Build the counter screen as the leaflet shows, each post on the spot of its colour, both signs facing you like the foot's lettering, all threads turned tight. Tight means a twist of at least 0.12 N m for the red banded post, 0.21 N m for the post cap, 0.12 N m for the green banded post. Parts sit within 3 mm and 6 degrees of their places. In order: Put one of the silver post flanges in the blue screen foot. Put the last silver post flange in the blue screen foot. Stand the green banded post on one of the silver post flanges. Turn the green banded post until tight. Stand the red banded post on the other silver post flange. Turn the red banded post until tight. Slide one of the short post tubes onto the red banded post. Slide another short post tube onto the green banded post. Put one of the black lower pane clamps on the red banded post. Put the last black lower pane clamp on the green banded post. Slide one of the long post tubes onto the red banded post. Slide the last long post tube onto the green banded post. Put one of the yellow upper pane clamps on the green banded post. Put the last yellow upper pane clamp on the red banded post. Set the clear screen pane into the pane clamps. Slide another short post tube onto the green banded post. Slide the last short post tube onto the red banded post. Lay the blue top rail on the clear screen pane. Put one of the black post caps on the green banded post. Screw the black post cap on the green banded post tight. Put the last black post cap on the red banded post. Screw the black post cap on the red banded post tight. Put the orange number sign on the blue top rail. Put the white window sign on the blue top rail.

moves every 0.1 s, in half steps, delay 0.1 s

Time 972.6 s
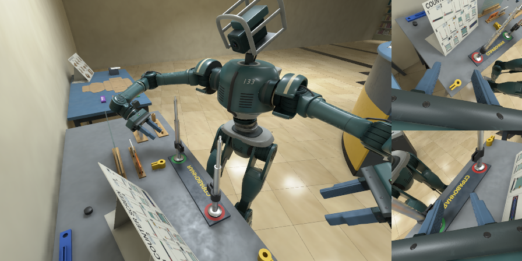C531 R458616439578556473467500406048e437582524 L564584320431566529539500592056e632576368

R454496598 L477510546495536489500
R456498597 L482510543495536489500
R456498597 L486508542493538490500
R456498597 L489506538491536491500
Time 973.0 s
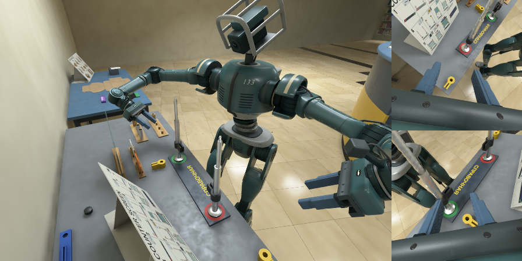C531 R448615460578557473467500406048e440579540 L560587330446573543562500578056e626577365

R453498596 L492504535492536493500e478488490
R453498596 L494504531492536493500e486478493
R460498591e508494523 L497504528490536493500e492468497
R475500557e507498516 L501504526490536493500e496462500
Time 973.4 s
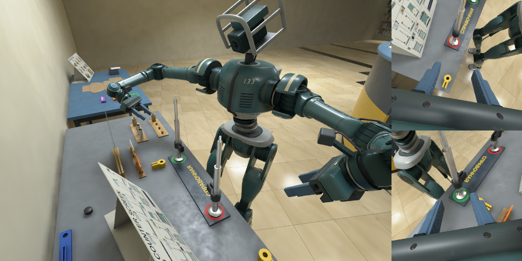C531 R438615480578556473467500406048e445577551 L558588337464578550581500559056e622574363

R491500519500500500500e503496507 L504504524490536493500e497460503
L505504522489536494500e496460502
L505502520489536496500e495462502
L506502517489536496500e492466501
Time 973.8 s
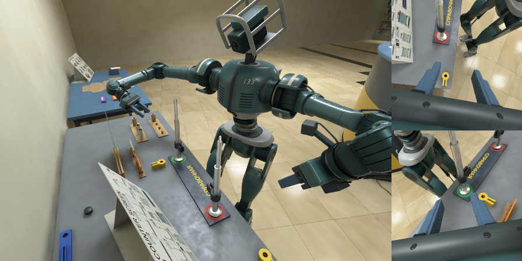C531 R436615485578556473467500406048e446576553 L559588342481584551594500535056e621566363

R500502500 L508506514488536497500e497470503
L509506511488536499500e500476504
L509506511488536499500e500478504
L509508509488536499500e500482504
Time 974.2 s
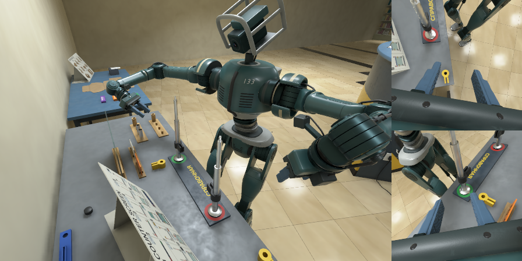C531 R436615485578556473467500405048e446576553 L561590345496588547600500509056e620560364

L510508507489536500500e502488504
L511508504489536500500e503494503
L510508502487536501500e506496504
L510510502488536503500
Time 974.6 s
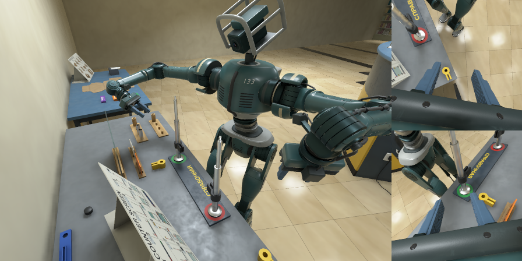C531 R436615485578556473467500405048e446576553 L563591346507592538598500482056e620557365

L510512502489536505500
L511514500489534505500
L510514498489534505500
L509516496489536505500
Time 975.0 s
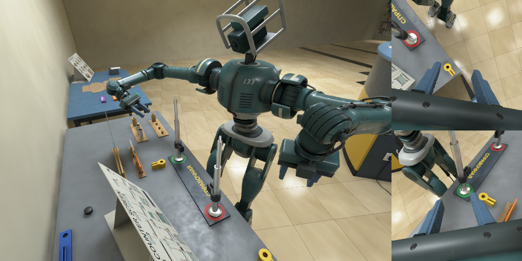C531 R436615485578556473467500405048e446576553 L565594346513595527590500457056e622557365

L506516495490536507500
L508518494491536509500
L508520494491536509500
L507522492493536508500
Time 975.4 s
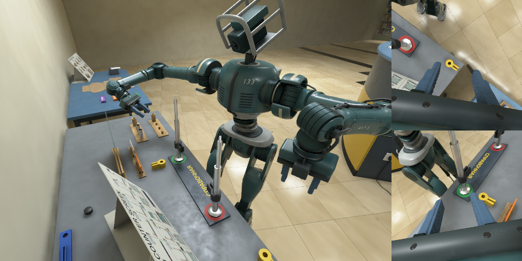C531 R436615485578556473467500405048e446576553 L566598345514598516575500434056e625559366

L505522491493536508500
L505522491492536510500
L504524489492536510500
L504526489494536511500
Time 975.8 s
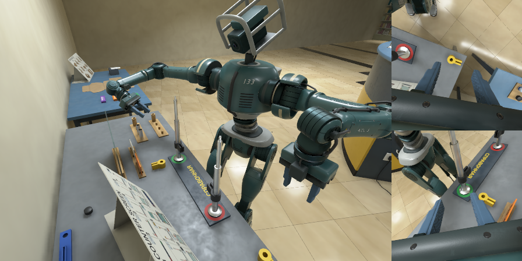C531 R436615485578556473467500405048e446576553 L568602343510599507555500416056e630562367

L504530489496536511500e522508510
L503530488496534511500
L501530488496534511500
L501532488497536512500
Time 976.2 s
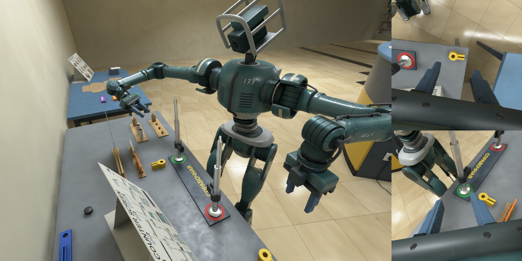C531 R436615485578556473467500405048e446576553 L568609341504600501531500405056e634564369

L501532487497536512500
L500534485498536514500
L498536486499536513500
L500538485501536513500
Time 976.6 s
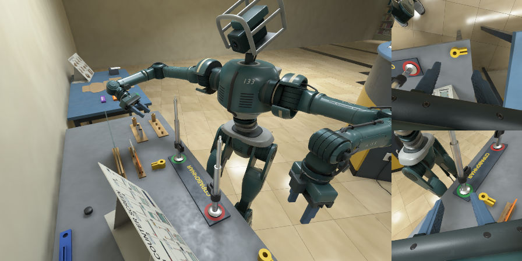C531 R436615485578556473467500405048e446576553 L568616338494600500504500400056e638567371

L500540485500536511500
L498540486501536513500
L498542486501534513500
L498544486503534512500
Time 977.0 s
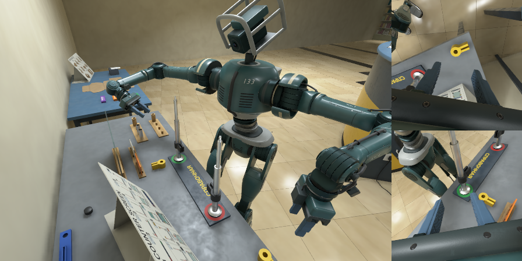C531 R436615485578556473467500405048e446576553 L568624335486599504478500403056e640570372

L497544484503536512500
L494544483504536514500
L494546483505536511500
L494548483507536510500e475506487
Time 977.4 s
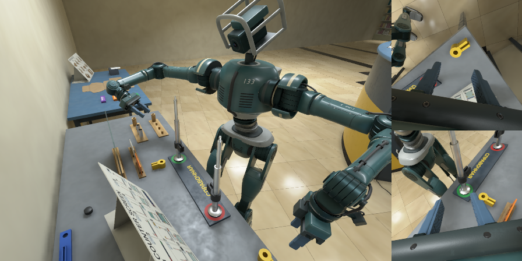C531 R436615485578556473467500405048e446576553 L567634331479597511453500412056e638572371

L494550483507536510500e472506482
L496550482507536510500e463510482
L496552482507536510500e458514480
L494552483509536509500e449520479
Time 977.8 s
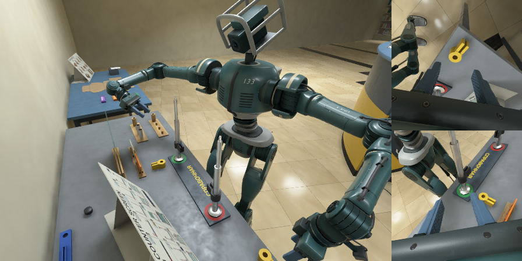C531 R436615485578556473467500405048e446576553 L566645327477595522431501428056e631574367

L494554481508536507500
L493554479508536507500
L494552481508534507500
L495534489506522504500
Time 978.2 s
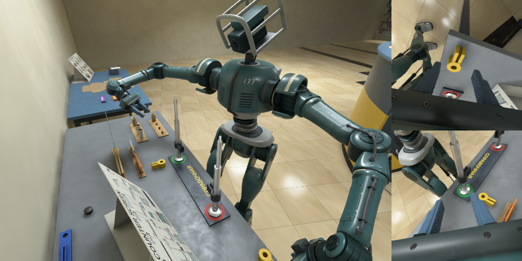C531 R436615485578556473467500405048e446576553 L565656323479591535415500448056e619579363

hold
L502500499
hold
L498504501
